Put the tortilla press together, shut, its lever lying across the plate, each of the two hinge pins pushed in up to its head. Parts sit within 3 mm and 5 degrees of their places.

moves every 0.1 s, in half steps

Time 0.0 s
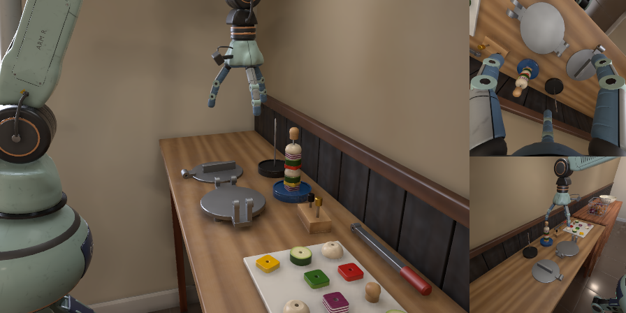C520 R504547479500600500465500594142t500418647i571541647m429541647e424464452

Rt500501500i499500500m501500500
R496510509t500512500i490494500m510494500
R491524524
R483540543500502500500t500510499i491495499m509495499
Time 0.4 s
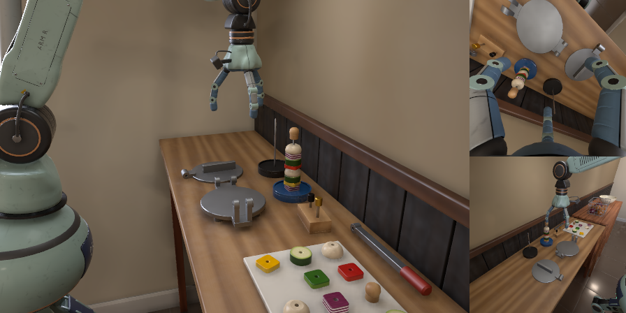C520 R502550482500600499465500594125t500429647i561535647m439535647e424465453

R475556559t500507499i491495499m509495499
R468566571500502500500t500506500i490495500m510495500
R463572578500502500500t500505500i490494500m510494500
R460576581t500506500i489494500m511494500
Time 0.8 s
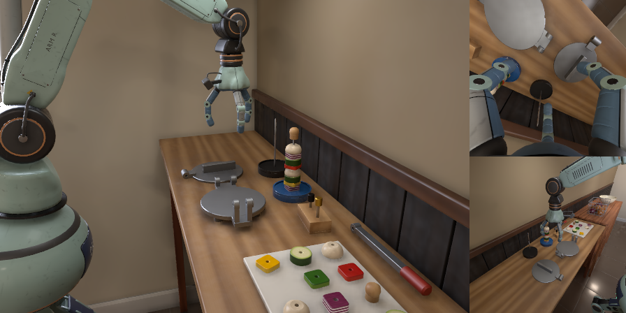C520 R495565498500600499466501594103t500437647i550529647m450529647e426467458

R459576579t500507500i490494500m510494500
R455576577502502501500t500508500i490494500m510494500
R451574577t500509500i490494500m510494500
R457572567t500509500i490494500m510494500
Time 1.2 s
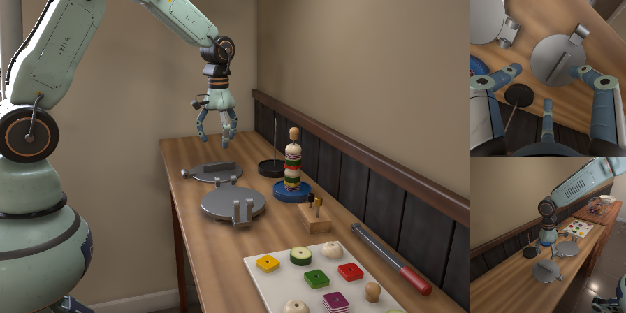C520 R485582515500600499467501594077t500447646i537522647m463522647e430471467

R465576551503500499500t500509500i490494500m510494500
R478568530t500511500i496497500m504497500
R491552513t500512500i496497500m504497500
R499532504t500512500i496498500m504498500
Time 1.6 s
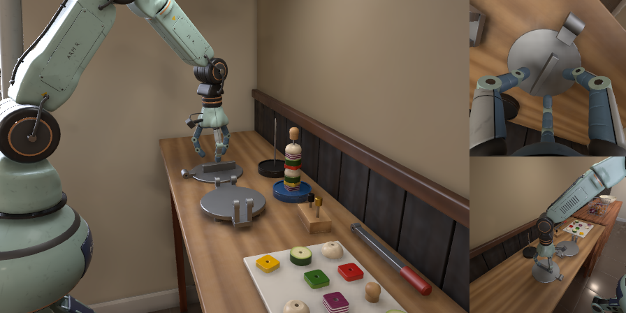C520 R481595521500600500467500594057t500461647i530517647m470517647e434476475

R500512500t500502500i495497499m505497499
Rt500509497i485492495m515492495
R498500499t500504499i495498499m505498499
Rt500500501i503502501m497502501
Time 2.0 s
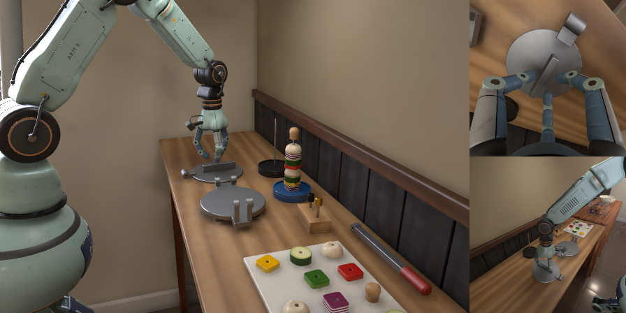C520 R481596521500600500467500594036t500469645i520512644m480512644e434477475

R500512500t500499502
R500528500t500499501i502501502m498501502
R500536500t500505500i497498501m503498501
R500534500500498500500t500505500
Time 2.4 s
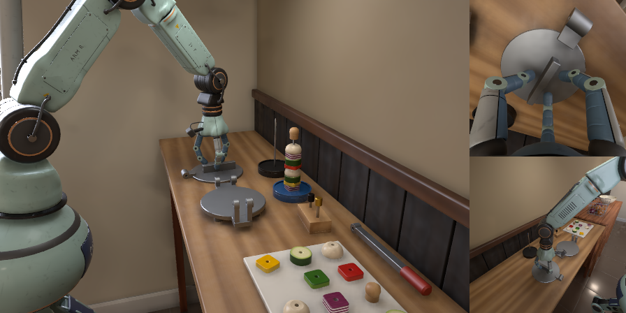C520 R481602521500600500467500594042t500469647i524514647m476514647e436479477

R500526500t500505500i495497500m505497500
Rt500505500i495497500m505497500
Rt500505500i495497500m505497500
R500500500t500505500i495497500m505497500
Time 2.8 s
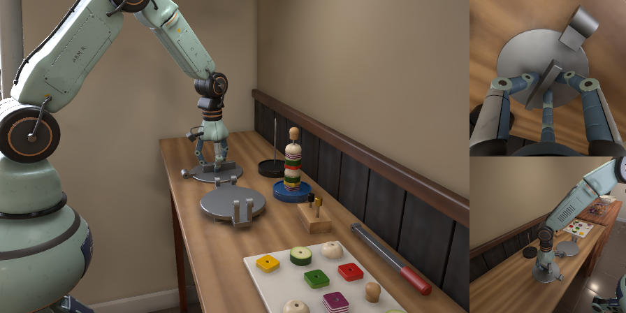C520 R481604521500600500466500594029t500476647i519511647m481511647e437480478

Rt500505500i495497500m505497500
Rt500505500i495497500m505497500
Rt500505500i495497500m505497500
Rt500501500i495497500m505497500
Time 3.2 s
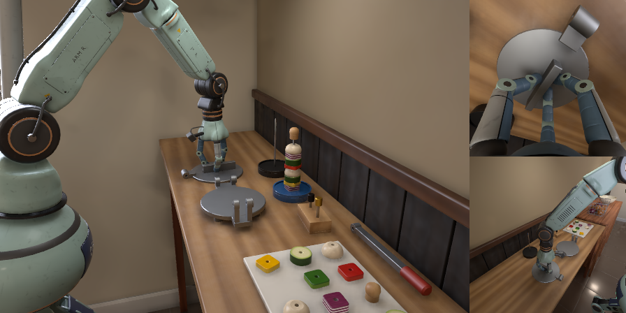C520 R481604521500600500466500594018t500480647i513508647m487508647e437480478

Ri494497499m501499499
Ri494496499
Rt500500499i494496499
Ri495496499
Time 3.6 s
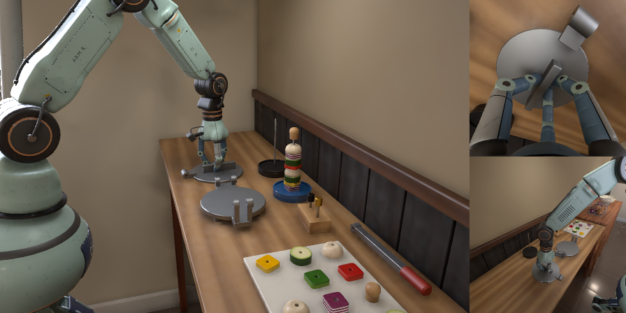C520 R481604521500600500466500594015t500479647i508507648m487508646e437480478

Rt500502500i498497499m500499500
R501500498t500511496i488491492m511493494
Rt500519491i479486483m521488486
Rt500523487i474482477m525485481
Rt500523487i478483479m520486484
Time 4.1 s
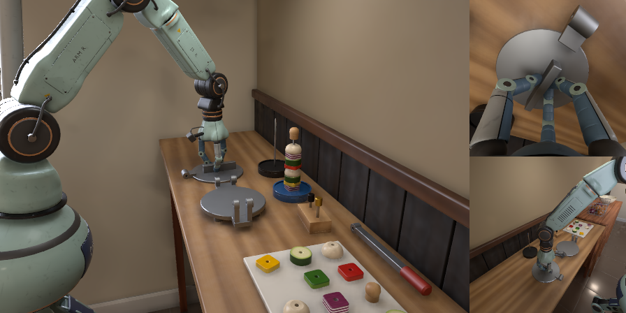C520 R481605521500600500466500594007t500481646i504506645m493506644e437480478

Ri478483480m519486485
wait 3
Ri479482481
hold
R500496500
hold
Ri479481481m518485486
hold
hold
R500494500
R500490500
R500482500i480480480m518485485
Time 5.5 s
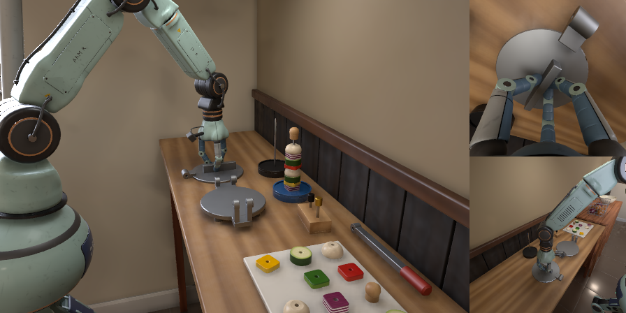C520 R481604521500600500466500594007t500481646i504505646m493505644e437480478

R500474500
R500468500
R500456500
R501446496500504500500
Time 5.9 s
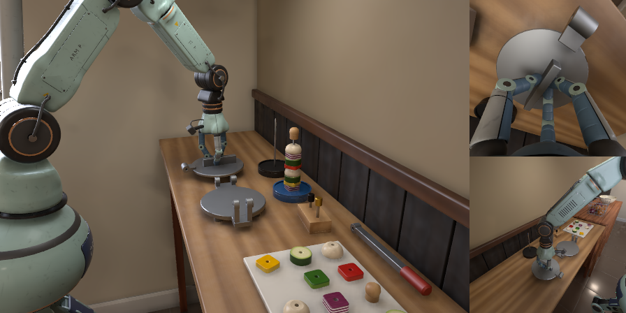C520 R481598521500600500467500594007t500481646i504505646m493505644e435478476

R502440490500508500500t500524487i481480481m517485486
R508442473500522500500
R518448453500540500500
R526460433499554502500
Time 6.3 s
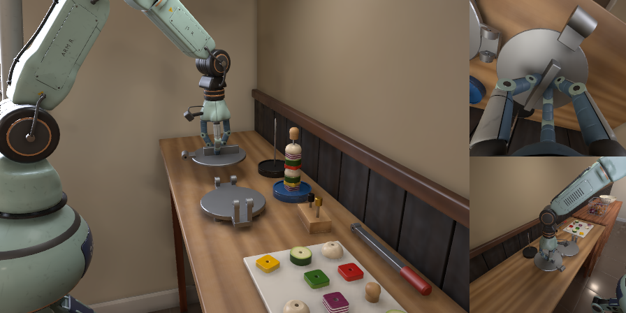C520 R483588516500600501483499599007t500480647i504504646m493505644e431473470

R528474423499564502500
R527482418498568499500t500525486m516486487
R525484418498568499500
R525482418498570499500
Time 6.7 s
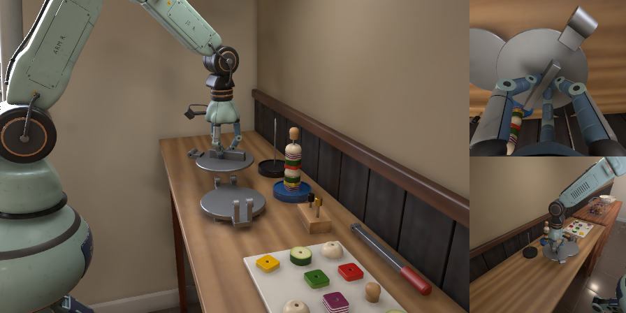C520 R489585498500600501533499594007t500480647i504504646m493504644e431470462

R524482415499570502500
R523482417500568500500
R522482416498568499500i482480482m515486488
R518482419498566499500
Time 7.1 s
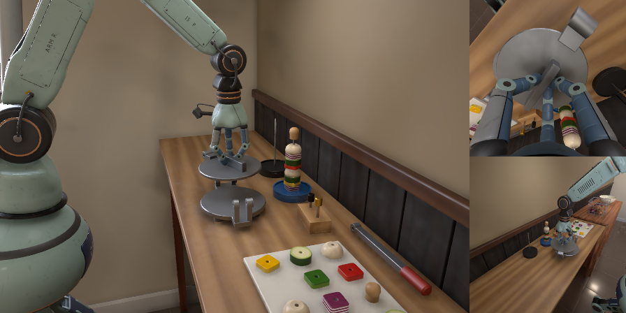C520 R495583478500600501580499560007t500480647i504504646m493504644e430468455

R515486427500562500500
R513500439500552500500
R510516452500540500500
R505526470497526501500
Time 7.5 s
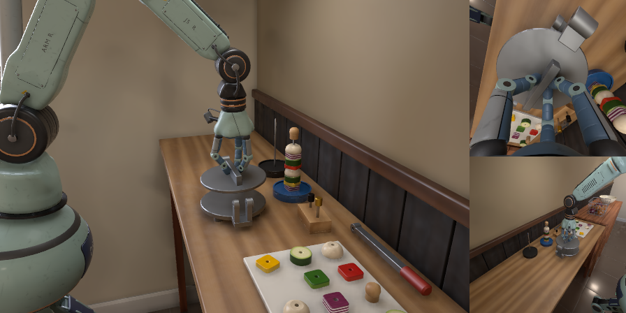C520 R498586465501600502596499527007t500480647i504504646m493504644e431467451

R501528487
R499516497500502500500t500526485i483479482m514486488
R498502499
R500492500
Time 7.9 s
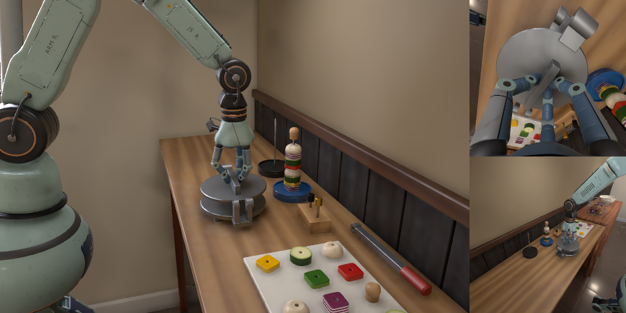C520 R498590464501600501597499524007t500480647i504504646m493504644e434469451

hold
hold
R498494499499500502500
R498500499499498504500i484479483m513486489
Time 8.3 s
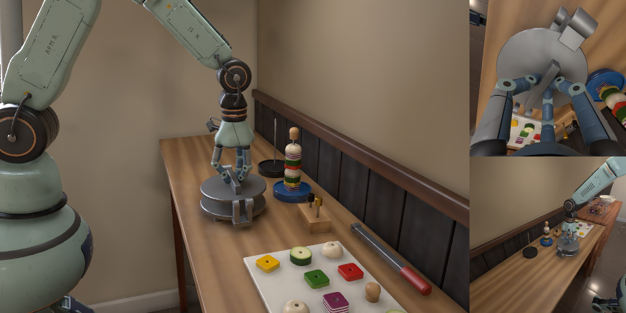C520 R498590464500600501597500524007t500480647i504504646m493504644e434469451

R500504500498496506500
R500502500498498506500
R498500499
R498498499
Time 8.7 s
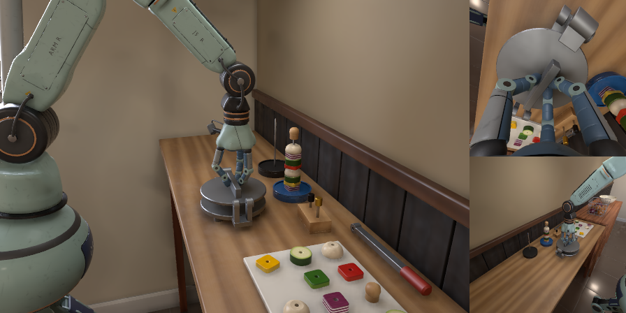C520 R498592464497600500597503526007t500480647i504504646m493504644e437471452

R496498499
R496498499i485479483m512486489
R498498499
R498500499
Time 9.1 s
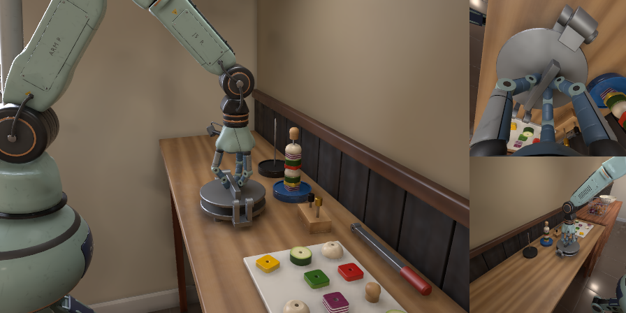C520 R498594464497600500597503526007t500480647i504504646m493504644e437471452

R498500499t501526484i485478483m511486490
R500502500
R502502501
R500504500
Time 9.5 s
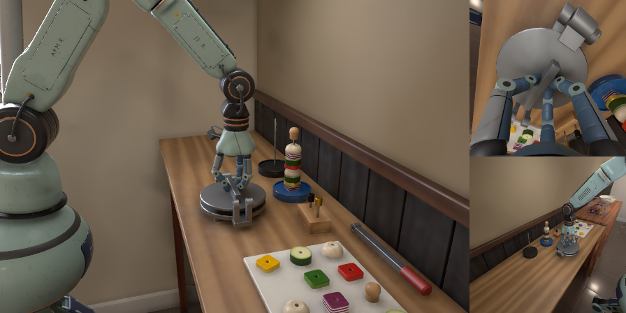C520 R498596464497600500597503526007t500480647i504504646m492504644e439472452

R500502500
R500500500
R500500500
R498500499
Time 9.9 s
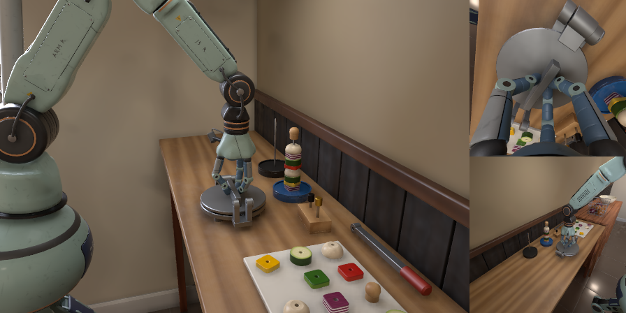C520 R498598464497600500597503526007t500480647i504504646m492504644e440473453

Rt501527484i486479484m510486491
R498494499
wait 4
R500494500
hold
R498494499
Rt501527483m509485491
hold
hold
R500502500t500516492i491488492m506493496
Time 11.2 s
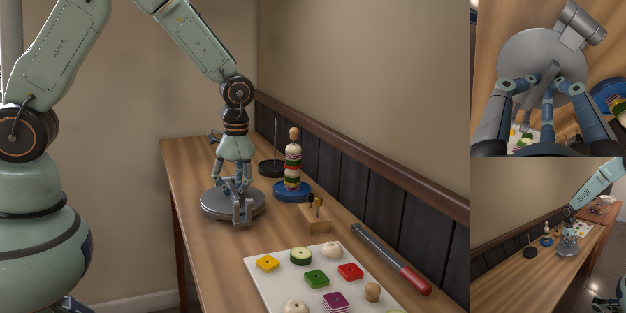C520 R498598464497600500597503526007t500480646i504504646m492504645e440473453

Rt500502500i499499500m501499500
Rt500498500i502501500m498501500
Rt500496500i504502500m497502500
Rt500492499i513506499m490505500
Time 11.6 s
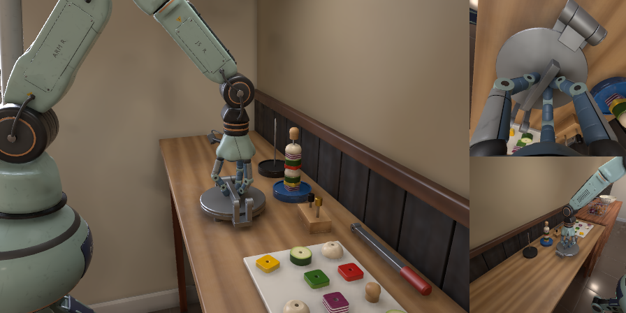C520 R498599464497600500597503526011t500477647i505505646m491505645e440473453

Rt500491499i518509499m488507501
Rt500497500i514506501
Rt500504500i507503501m495503501
R500490500
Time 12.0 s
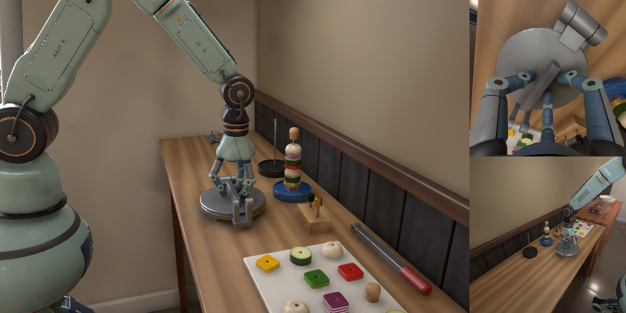C520 R498599464497600500597503526035t500472646i521513646m479512646e440473453

R500470500
R511452494
R534440483498500499500
R560444472494502498500
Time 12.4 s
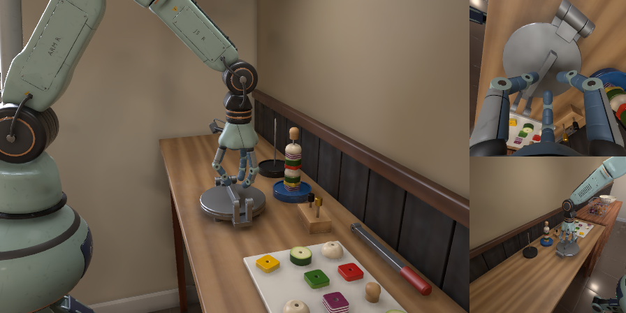C520 R501589462497600499597503526033t500475646i522513646m479512646e437471451

R583460461491504496500
R596474451489504496500t500501500i499499500m501499500
R600478446489506496500t500506498i492495497m508496497
R599476444488506493500t500502499i498498499m502499499
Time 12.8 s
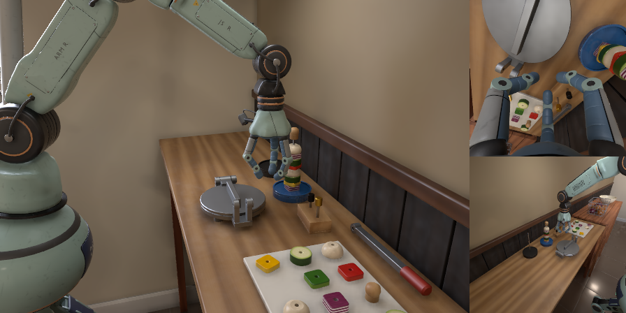C520 R521582452499600492598502522029t500477646i520511646m481511646e446477449

R598476441486506492500t500507498i492495497m508495497
R591484443487508495500t500499501i500500501m499500501
R578502449487508495500t500504499i495497498m505497498
R556518461489506496500t500496502i505503503m495503503
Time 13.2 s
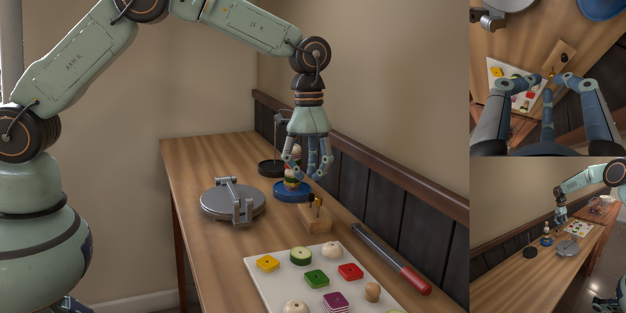C520 R541579440502598483599501516020t500480645i515509644m485508644e458488447

R529532481i505503502
R508532495
hold
R500504500m499501500
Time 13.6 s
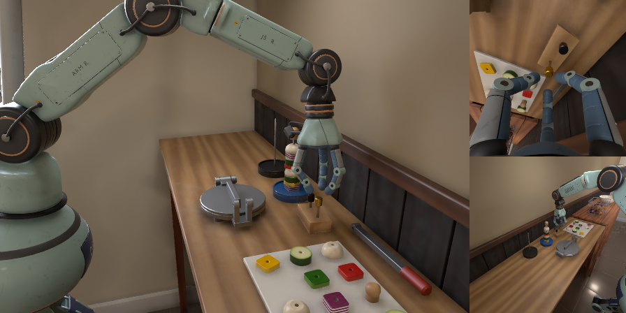C520 R545584437503598480599500515029t500477647i520511646m481511647e461492446

hold
hold
R500514500
R500530500t500505500i496498500m505497500
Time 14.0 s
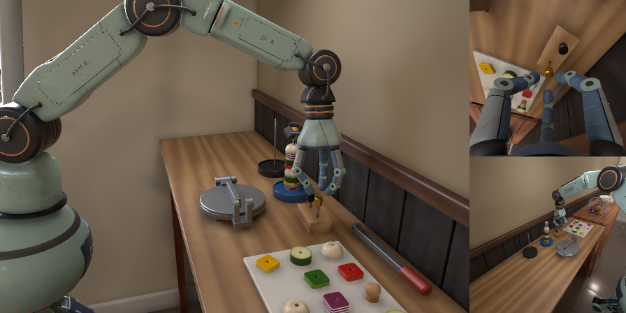C520 R545586437503598480599500515030t500477647i520511646m480511647e462493446

R500534500
R500530500t500505500i496498500m505497500
R500518500t500505500i496498500m505497500
Rt500505500i496498500m505497500
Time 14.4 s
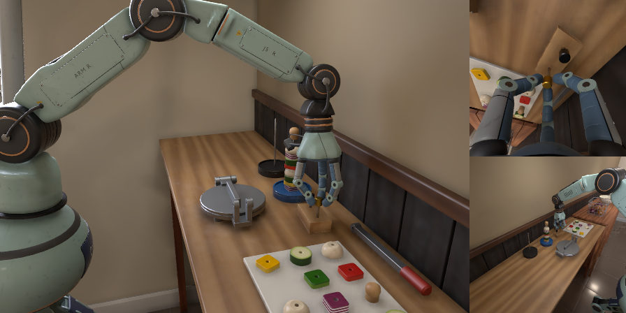C520 R545592437503598480599500515020t500482647i516509646m485508647e463495446

Rt500505500i496498500m505497500
Ri496497500m505497500
Rt500505497i494496497m507496496
R500498500t500513492i484490489m517490488
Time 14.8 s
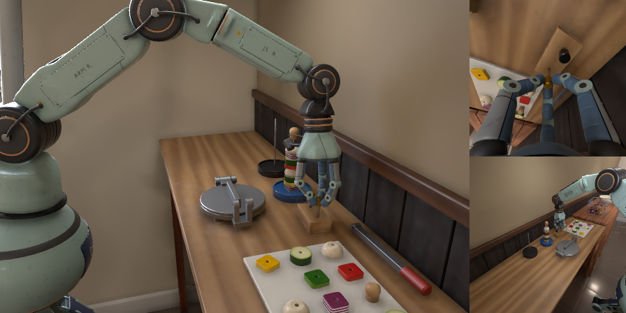C520 R545592437503598480599500515012t500486647i514508647m489506648e463495446

R500490500t500521487i475485481m525485480
R500480500t500522487i474485480m526485479
R500468500m525486480
R500464500i475485481
